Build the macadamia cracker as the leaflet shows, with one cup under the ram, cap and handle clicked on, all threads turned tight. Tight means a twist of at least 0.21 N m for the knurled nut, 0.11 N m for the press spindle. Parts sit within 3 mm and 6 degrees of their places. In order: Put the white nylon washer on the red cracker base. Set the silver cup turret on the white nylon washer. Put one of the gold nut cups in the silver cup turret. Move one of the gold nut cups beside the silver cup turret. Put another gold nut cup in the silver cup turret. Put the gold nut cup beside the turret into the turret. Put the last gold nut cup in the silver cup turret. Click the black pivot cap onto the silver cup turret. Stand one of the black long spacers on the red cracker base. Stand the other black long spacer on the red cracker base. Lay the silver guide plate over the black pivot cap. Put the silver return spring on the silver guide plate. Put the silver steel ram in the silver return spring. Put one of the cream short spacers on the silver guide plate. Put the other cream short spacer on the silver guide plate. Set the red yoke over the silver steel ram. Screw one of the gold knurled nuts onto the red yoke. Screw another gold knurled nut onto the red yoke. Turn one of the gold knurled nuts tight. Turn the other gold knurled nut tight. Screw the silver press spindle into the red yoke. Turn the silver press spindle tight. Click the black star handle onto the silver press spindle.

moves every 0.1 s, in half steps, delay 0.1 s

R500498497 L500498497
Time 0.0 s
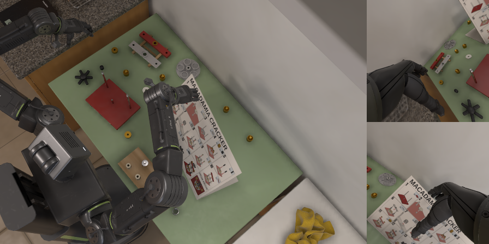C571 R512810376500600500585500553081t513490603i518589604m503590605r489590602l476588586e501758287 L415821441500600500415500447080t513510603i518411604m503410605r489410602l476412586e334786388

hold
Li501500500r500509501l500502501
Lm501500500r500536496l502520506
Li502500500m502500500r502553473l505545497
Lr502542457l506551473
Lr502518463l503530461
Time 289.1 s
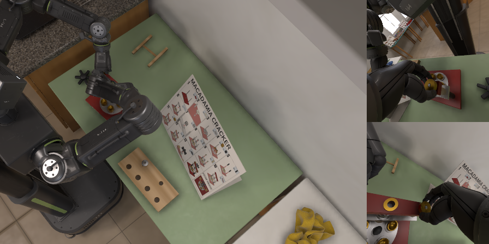C571 R460848396500600501595500530022t512521604i521556606m505555605r491536547l482535542e481762343 L434848421500600499505501600022t512478604i520443605m504444605r492464547l482465543e368784460

L498498497t501487497m501507498
hold
R497498500498492501500t502508498i499495498m500497499e494490502 L496498498502492499500t501493499i499503500m500504499
R497498500498476501500t500499500i500499500m500499500e491474494 L496498498502476499500t500499500i500499500m499500500
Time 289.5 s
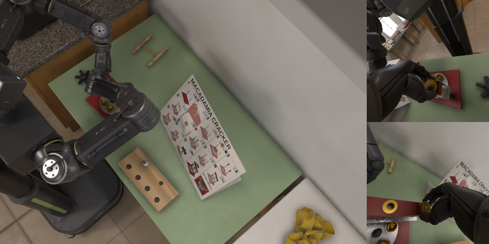C571 R460848396501600501596499527022t512521604i521556606m505555605r491536547l482535542e480762345 L434848420500600499507501600022t512479604i520443605m505444605r492464547l482465543e369785460

R497498500498444501500i500501500m500501500 L497498500502444499500t500500499m499499500e462486509
R496498498498406501500t500499500i500502500m500502500e528488431 L497498500501406502500t500501500i500498500m500498500
R496498498500378500500t500498500i500502500m500502500e559526390 L497498500500378500500t501501500i500497500m500497500
R498498497500366500500t500497500i500502500m500502500e574562363 L499498498500364500500t501502500i500497500
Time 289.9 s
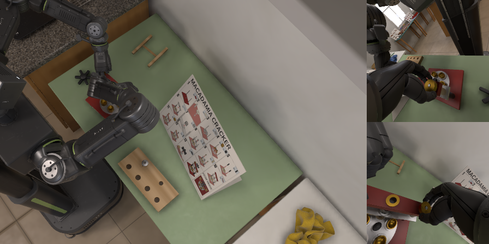C571 R460848396500600500586500551026t512519604i521558606m504558605r491536547l482535542e480758341 L433848421500600501483499598026t511481604i520442605m505442605r492464547l482465543e364783461

R499498496502372499500t500497500i500503500m500503499e569578362 L500498497500368497500m500498499
R504498495503390500500i500503500m500503499e547570386 L502496496499388496500i500499500m500500499
R505500496503410500500e529550415 L498496494498410497500e514400469
R503500498503422500500i500502499m501500500r500500501l500499501 L495496494496426498500r500501501l500501501e500460487
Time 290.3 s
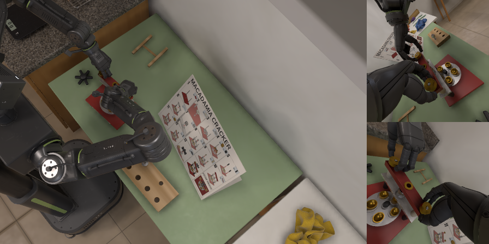C571 R459848396500600499532501595032t512517604i521561606m504561605r491536547l482535542e491767321 L434849421499600502421498562030t512482604i520439605m505439605r492464547l482465543e356770460

R500498500503428500500t501500500r500498505l500498504e501492474 L494496495497430500500l500500502e478528511
R497498500501430502500i499500500r500499504 L496496498499430498500m500499500r500501505l500501503
R496498501501434502500r501498504l501499505 L498496501500430497500r500501504l501502505
R501496502501436502500r501498503e483456523 L501498502500432497500
